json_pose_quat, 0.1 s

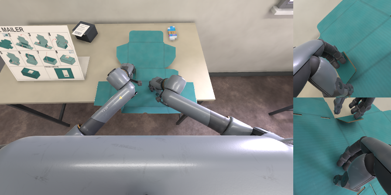R 453 -50 820, -2 -1 -100, 80 60 -3, 20, tips 17 28 124, 25 65 125, 6 65 124, -14 65 121. L 523 90 870, 14 -1 -99, -99 9 -14, 48, tips 17 -14 123, 27 -79 125, 6 -79 124, -15 -79 121. Base. Head 0 65. Camera 108 0 1485, 42 0 -91, 0 -100 0
{"right": {"position": [0.453, -0.050, 0.820], "rotation": [0.008, -0.447, -0.894, 0.010], "gripper": 0.020, "thumb": [0.017, 0.028, 0.124], "index": [0.025, 0.065, 0.125], "middle": [0.006, 0.065, 0.124], "ring": [-0.014, 0.065, 0.121]}, "left": {"position": [0.523, 0.090, 0.870], "rotation": [0.048, -0.674, 0.736, -0.051], "gripper": 0.048, "thumb": [0.017, -0.014, 0.123], "index": [0.027, -0.079, 0.125], "middle": [0.006, -0.079, 0.124], "ring": [-0.015, -0.079, 0.121]}, "base": [0.000, 0.000, 0.000], "head": [-0.001, 1.141]}

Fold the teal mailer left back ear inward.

{"right": {"position": [0.450, -0.053, 0.807], "rotation": [0.012, -0.448, -0.894, 0.024], "gripper": 0.023, "thumb": [0.017, 0.028, 0.123], "index": [0.026, 0.070, 0.126]}, "left": {"position": [0.520, 0.090, 0.877], "rotation": [0.050, -0.660, 0.747, -0.054], "gripper": 0.056, "thumb": [0.017, -0.008, 0.123], "index": [0.028, -0.085, 0.125], "middle": [0.006, -0.085, 0.124], "ring": [-0.016, -0.085, 0.121]}}
